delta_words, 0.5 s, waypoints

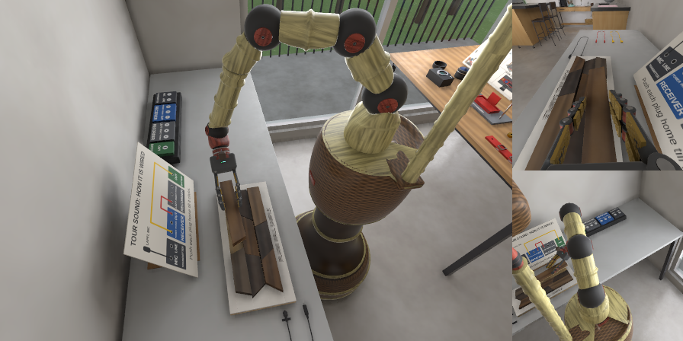R -90 857 555, 20 55 -81, -97 -2 -25, 48. Base. Camera 960, 0 77 64, 100 0 0

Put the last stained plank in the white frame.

R left 1 down 9 near 15 cw 4 close 9
